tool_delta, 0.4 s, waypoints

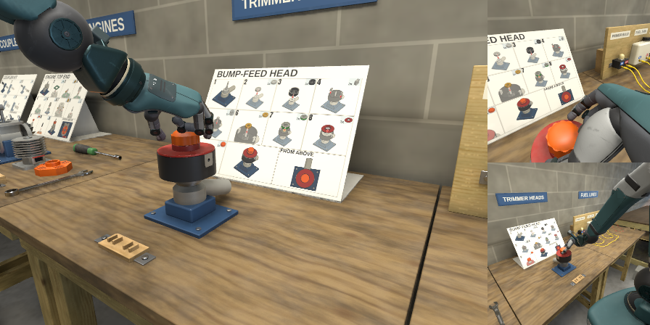R -106 104 532, -4 74 67, 100 1 6, 43, tips 15 7 124, 15 87 125, 6 44 71. Base. Camera 263, -1 29 96, 100 2 0

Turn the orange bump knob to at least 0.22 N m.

R519494472500500500499t500500500i500499500m499500502 B500500500
